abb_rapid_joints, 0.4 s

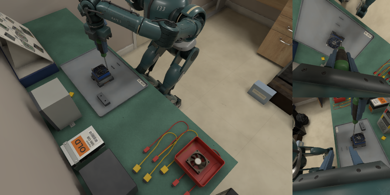R joints 112 52 -89 107 -46 65 -36, 415 -80 231, 0 71 -71, 100 0 1, 48. L joints 113 18 -87 72 108 -105 -104, 501 72 220, 1 -1 -100, -32 95 -1, 29. Torso joints 248. Base. Camera 774 722 778, -37 -44 -82, -76 65 -1
T_ROB_R: MoveAbsJ [112.1,52.0,-88.9,106.8,-46.4,65.5,-35.8], vmax, fine, tool0;
T_ROB_R: g_MoveTo 48.4;
T_ROB_L: MoveAbsJ [112.6,17.6,-87.0,71.6,107.8,-105.3,-104.3], vmax, fine, tool0;
T_ROB_L: g_MoveTo 28.9;
Set_torso [248.3];
Set_base [0.0,0.0,0.0];

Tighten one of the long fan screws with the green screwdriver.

T_ROB_R: MoveAbsJ [112.0,52.0,-88.9,106.7,-46.4,65.5,-35.8], vmax, fine, tool0;
T_ROB_L: MoveAbsJ [111.6,17.6,-85.7,71.8,106.8,-105.9,-112.2], vmax, fine, tool0;
T_ROB_L: g_MoveTo 0.3;
Set_base [0.0,0.1,0.0];
